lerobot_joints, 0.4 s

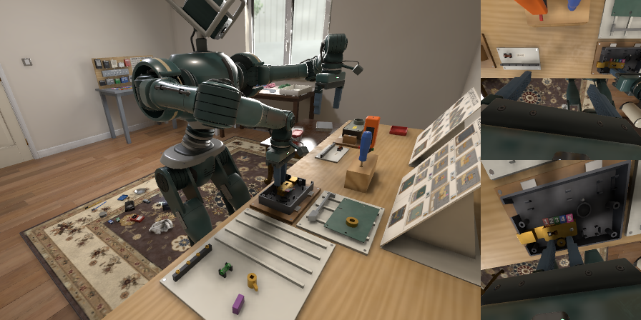R joints 92 14 -110 109 -94 71 -86, 350 -4 41, 0 0 -100, 1 -100 0, 23. L joints 89 55 -68 113 -81 110 -132, 401 237 246, -1 0 -100, -22 -98 0, 110. Torso joints 379. Base. Camera 699 -649 454, -57 71 -42, 79 61 -3
{"right_j1.pos": 91.9, "right_j2.pos": 14.3, "right_j3.pos": -110.2, "right_j4.pos": 108.7, "right_j5.pos": -94.4, "right_j6.pos": 70.6, "right_j7.pos": -85.6, "right_grip.pos": 21, "left_j1.pos": 89.1, "left_j2.pos": 54.6, "left_j3.pos": -68.3, "left_j4.pos": 113.4, "left_j5.pos": -81.4, "left_j6.pos": 109.8, "left_j7.pos": -132.4, "left_grip.pos": 100, "t1.pos": 379.5, "forward.pos": 0.0, "left.pos": 0.0, "turn_left.pos": 0.0}

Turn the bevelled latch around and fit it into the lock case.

{"right_j1.pos": 93.2, "right_j2.pos": 14.7, "right_j3.pos": -109.0, "right_j4.pos": 109.5, "right_j5.pos": -92.9, "right_j6.pos": 71.7, "right_j7.pos": -85.7, "right_grip.pos": 20, "left_j1.pos": 89.1, "left_j2.pos": 54.6, "left_j3.pos": -68.3, "left_j4.pos": 113.4, "left_j5.pos": -81.4, "left_j6.pos": 109.8, "left_j7.pos": -132.4, "left_grip.pos": 100, "t1.pos": 379.5, "forward.pos": 0.0, "left.pos": -0.1, "turn_left.pos": 0.0}
